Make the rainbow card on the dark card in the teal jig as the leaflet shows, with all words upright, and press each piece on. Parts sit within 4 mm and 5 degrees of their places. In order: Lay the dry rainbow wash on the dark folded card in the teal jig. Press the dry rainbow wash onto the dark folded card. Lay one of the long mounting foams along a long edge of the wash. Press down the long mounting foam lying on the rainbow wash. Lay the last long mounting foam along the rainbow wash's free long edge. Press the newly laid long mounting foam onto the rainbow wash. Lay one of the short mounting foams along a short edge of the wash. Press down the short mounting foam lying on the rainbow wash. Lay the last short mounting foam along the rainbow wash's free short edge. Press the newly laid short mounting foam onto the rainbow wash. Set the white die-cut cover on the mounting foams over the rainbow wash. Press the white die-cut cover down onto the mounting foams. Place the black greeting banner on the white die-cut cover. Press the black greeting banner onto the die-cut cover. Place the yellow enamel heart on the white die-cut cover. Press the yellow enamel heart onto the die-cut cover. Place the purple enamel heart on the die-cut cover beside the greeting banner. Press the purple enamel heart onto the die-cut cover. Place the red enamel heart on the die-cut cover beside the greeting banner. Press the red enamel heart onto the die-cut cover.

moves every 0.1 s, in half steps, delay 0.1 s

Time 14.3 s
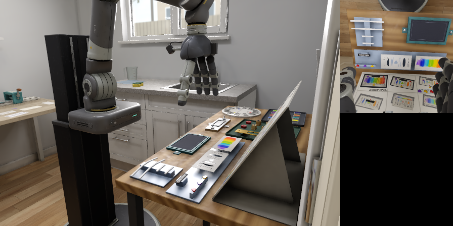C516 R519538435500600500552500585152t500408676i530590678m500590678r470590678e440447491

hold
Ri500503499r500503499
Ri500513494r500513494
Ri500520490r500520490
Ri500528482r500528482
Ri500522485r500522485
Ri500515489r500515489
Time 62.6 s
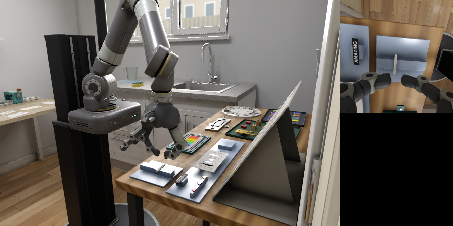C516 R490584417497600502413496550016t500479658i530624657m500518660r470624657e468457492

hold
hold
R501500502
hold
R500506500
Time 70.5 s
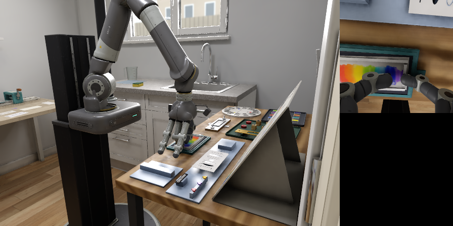C516 R510592465500600499451499413015t500481658i530623659m500519664r470622659e455450503

Rm500499497
R500500500m500498496
hold
R498498501t500497500m500503498
R500486500t500488501m500512500
R500470500t500481503m500520504
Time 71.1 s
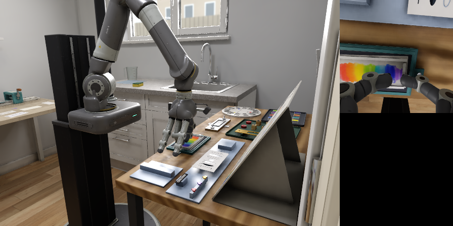C516 R510591464500600500450499413016t500480658i530623659m500519660r470622659e454449503

R501452498500504500500t500480509m500521510
R504442493500510500500m500514509
R511456482500522500500t500492506
R519478472500538500500
R527494457500554500500
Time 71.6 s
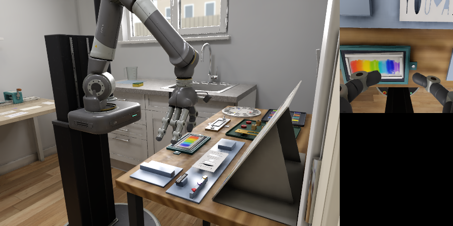C516 R511579462500600499439500420060t500458667i530623659m500541670r470622659e448447503

R531500447500564500500
R532500445500570500500
R532500445499572498500
R532500445499570498500t500499500
R532500445499570498500
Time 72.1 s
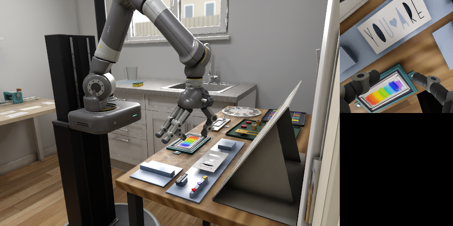C516 R520578447500600500404500474060t500458668i530623659m500541670r470622659e463453502

R534502444498570499500
R532504445498570501500
R529506450499564498500
R523510458499554498500
R514508471499536498500
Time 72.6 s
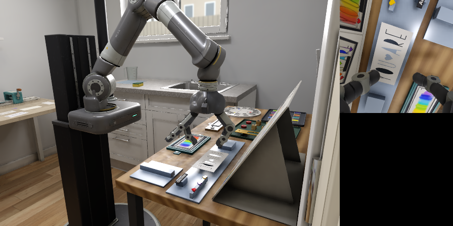C516 R529580432500600500408500538061t500457668i530623659m500541670r470622659e477462500

R510506483499522498500
R506502492
R501500498498502501500
hold
hold
